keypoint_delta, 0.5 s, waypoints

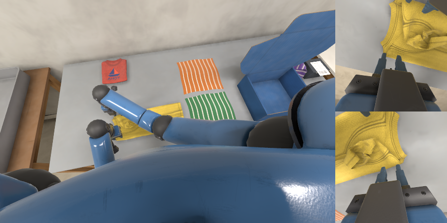R -291 737 311, -1 100 0, -100 -1 -9, 28. L -277 736 173, -2 99 10, 94 -2 33, 28. Base. Camera 1594, 0 92 40, 100 0 0

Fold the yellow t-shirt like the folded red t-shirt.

R473512491501500506503500495 L499512500503500493500499504 B500500500
